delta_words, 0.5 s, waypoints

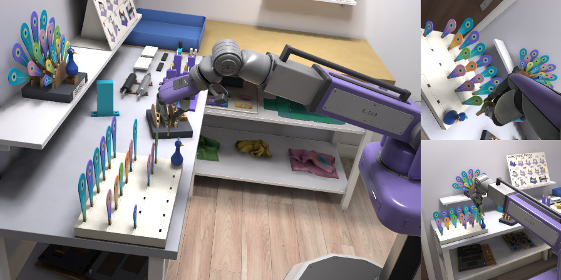R -45 556 1018, -7 95 31, -98 -2 -17, 0, tips 14 41 121, 24 53 121, 5 52 123, -8 28 64, -17 31 57. Base. Camera 698, 5 51 86, 99 -11 0

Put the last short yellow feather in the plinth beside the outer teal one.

R right 26 down 9 away 121 tipaway 16 ccw 5 tipleft 2t500513494i498494497m500492496r500500499l500500501 B500500500
